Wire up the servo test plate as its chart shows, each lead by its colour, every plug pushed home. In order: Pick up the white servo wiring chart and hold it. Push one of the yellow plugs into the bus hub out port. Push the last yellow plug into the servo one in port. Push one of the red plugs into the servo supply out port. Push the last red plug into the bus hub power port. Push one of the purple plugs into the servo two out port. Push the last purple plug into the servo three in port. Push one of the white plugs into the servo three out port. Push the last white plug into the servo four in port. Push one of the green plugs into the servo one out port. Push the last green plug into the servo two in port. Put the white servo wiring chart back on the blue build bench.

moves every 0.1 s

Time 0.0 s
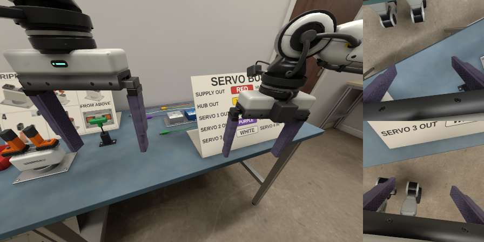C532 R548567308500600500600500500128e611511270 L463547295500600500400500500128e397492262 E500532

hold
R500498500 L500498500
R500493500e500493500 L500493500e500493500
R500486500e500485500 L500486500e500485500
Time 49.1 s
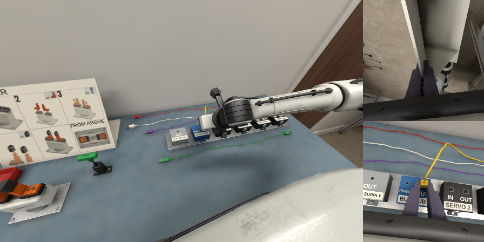C546 R526608344486581557597500523015e609536304 L361635163553585497463527589003e384532156 E480546

R500514500
R500511500
hold
hold
R500506500498500500500
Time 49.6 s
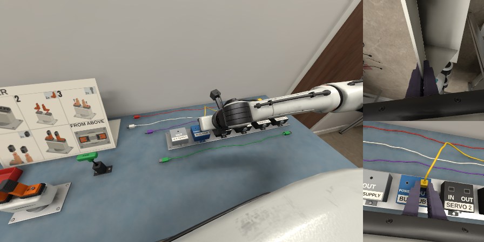C546 R526609345486581557597500523015e608537304 L361635163553585497463527589003e384532156 E480546

R500501500499500500513
R500500500
hold
hold
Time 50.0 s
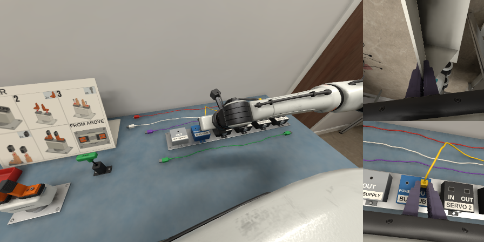C546 R526609344486581557597500523020e608536304 L361635163553585497463527589003e384532155 E480546

hold
hold
hold
R501497498
R502493495
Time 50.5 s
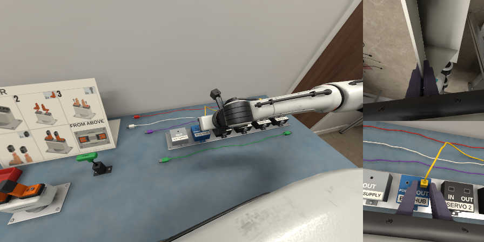C546 R526609344486581557597500523028e609536303 L361635163553585497463527589003e384532155 E480546

R503488494500499499500
R505483494500498498500
R509479498499496496500e507487492
R514476504498494493500e509486490
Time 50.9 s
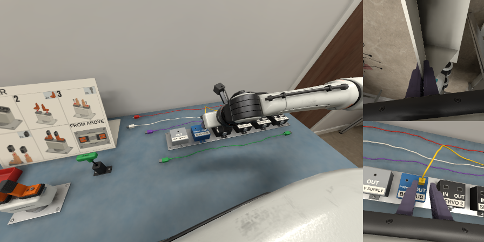C546 R529601342487582556596497527028e612533301 L361635163553585497463527589003e384532155 E480546

R517477512496492490500
R520480518495490488500
R522483522496489487500
R524485524496488487500
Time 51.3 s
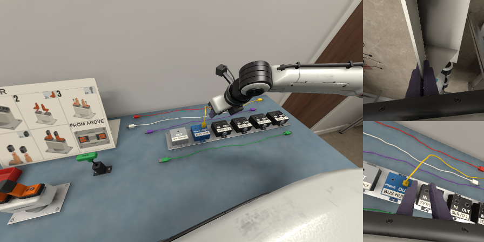C546 R537592349494587549589483541028e614529297 L361634163553585497463527589003e384532155 E480546

R526487524495488486500
R526488523496488486500
R526488523496488486500
R526489523496488486500
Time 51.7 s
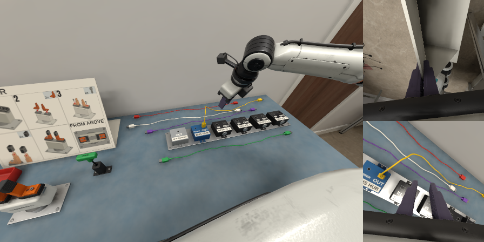C546 R549586359504590542575469559028e614527297 L361634163553585497463527589003e384532155 E480546

R527492522496488486500e493492505
R527494521496488486500e494491504
R528496520496488486500
R529499519496488486500
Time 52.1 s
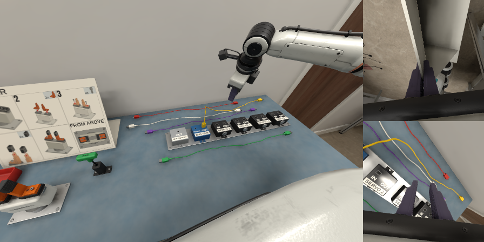C546 R561583369515591538555460573028e612524299 L361635163553585497463527589003e384532155 E480546

R529500519496488486500
R529500519496488486500
R528500519496488486500
R528500519496488486500
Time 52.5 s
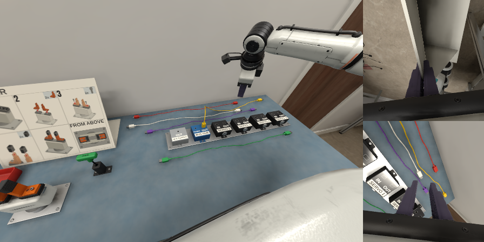C546 R572583376526590536534457583028e609524301 L361635163553585497463527589003e384532155 E480546

R528500517496488486500
R528500517496488486500
R527501517496488486500e495498504
R527502516496488486500e496497503
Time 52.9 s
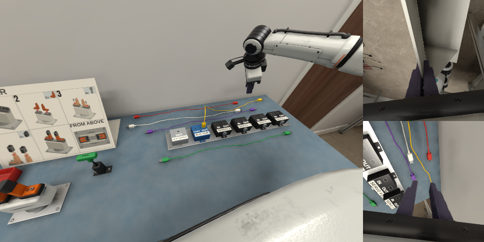C546 R585583384538585535509459591028e607524303 L361635163553585497463527589003e384532155 E480546

R526502516496488486500e497499502
R525504516496488486500e497501502
R524507515496488487500
R524509514496488487500
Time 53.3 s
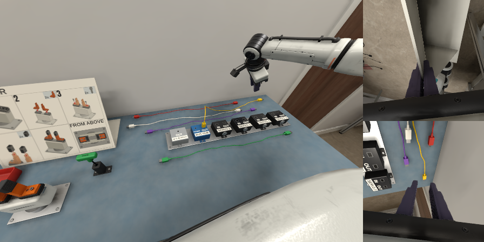C546 R597585392550578538480467592028e606524304 L361634163553585497463527589003e384532155 E480546

R524512514496488486500
R522514514496488486500
R521518513496488486500
R521523512496488487500e501515502
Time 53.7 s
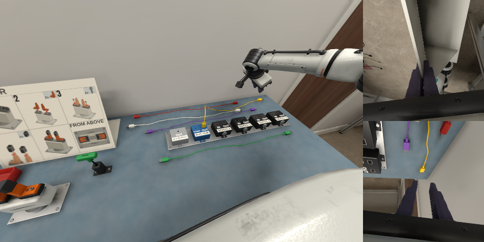C546 R606590397557570542460478589028e605527306 L361634163553585497463527589003e384532155 E480546

R519530511496488487500e500516502
R518534510496489487500e498519503
R514531509497490489500e497519504
R511527507498492492500e497514503
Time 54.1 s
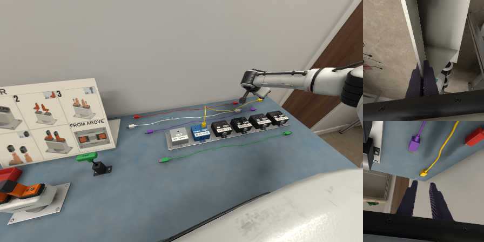C546 R615605402563560549441496581028e604535307 L361635163553585497463527589003e384532155 E480546

R506519505499494495500e497509503
R503512502499497497500
R502505501
R501502500500499500500
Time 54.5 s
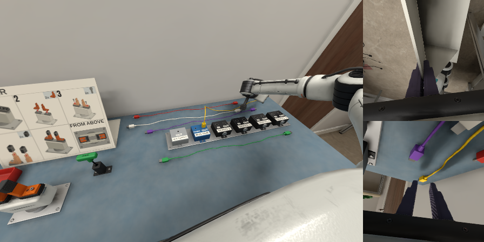C546 R617611404564558552437500577028e602538308 L361635163553585497463527589003e384532155 E480546

R500500500
hold
R501500501500500500505
R506503505
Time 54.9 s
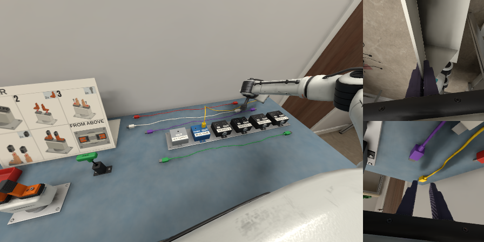C546 R617611404563557552436500577028e603538308 L361635163553585497463527589003e384532155 E480546

R512507509
R516510513
R518513515
R517513514
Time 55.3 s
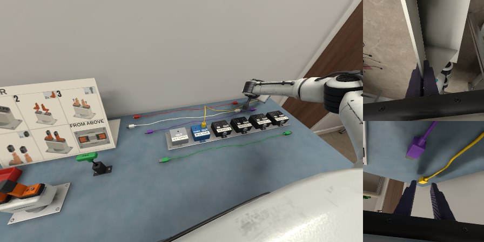C546 R623615408563558552436500577033e599542310 L361635163553585497463527589003e384532155 E480546

R514512511
R509508507
R505506505
R503503503
